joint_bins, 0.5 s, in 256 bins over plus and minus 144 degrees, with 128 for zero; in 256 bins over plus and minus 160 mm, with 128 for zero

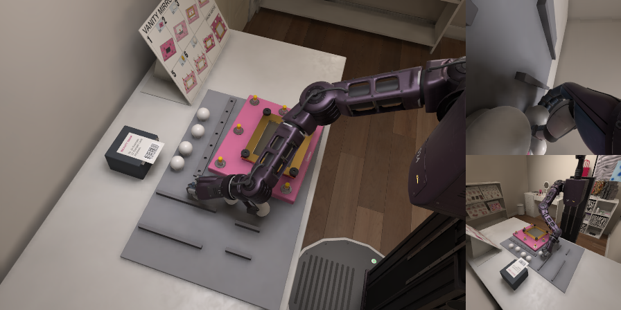R joints 62 3 -107 68 2 -67 43, 591 30 37, 52 -58 -63, 74 67 0, 32, tips 13 16 104, 20 61 106, 6 60 105, -9 35 47, -18 35 42. Torso joints 723. Base. Camera 374 517 943, 15 -55 -82, -95 -32 4

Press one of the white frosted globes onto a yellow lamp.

128 128 128 128 128 128 128 116 127 108 133 129 139 130 128 139 131 128 128 128 128 128 128 128 128 128 128
